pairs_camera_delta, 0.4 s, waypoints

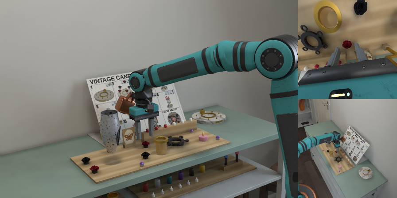R -15 143 1585, 4 96 27, -85 18 -50, 46. Camera 1424, -4 -96 -27

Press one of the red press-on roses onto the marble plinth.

position x=+1 y=+8 z=+4 rotation rx=+0.0 ry=+0.3 rz=+0.0
